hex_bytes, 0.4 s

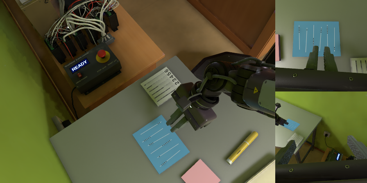R 21 305 654, -50 49 -72, -87 -22 45, 110. L 38 665 184, -50 82 -28, -48 0 88, 12. Camera 1516, -8 91 40, 100 9 0

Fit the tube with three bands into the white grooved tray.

80080080080080080000086E7F38D1800800800E51
